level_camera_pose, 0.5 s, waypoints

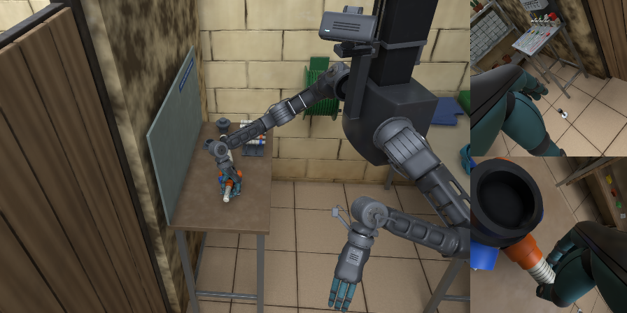R -84 1178 1204, -34 87 -35, 94 34 -5, 19, tips 15 29 124, 20 63 125, 5 63 125, -13 59 121. L 243 891 541, -5 100 -2, 45 3 89, 96, tips 15 12 123, 21 -106 124, 4 -106 125, -13 -107 122. Base. Camera 2054, -3 62 78, 100 4 0
R479794551466587465594534495019t500500500i500500500m500500500r500500500 L561723385495600498545503589096t500500500i500500500m500500500r500500500 B500500500

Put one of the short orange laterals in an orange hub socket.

R479794556466587465594534495004t506548472i500471486m500484493r501492497 B500500501
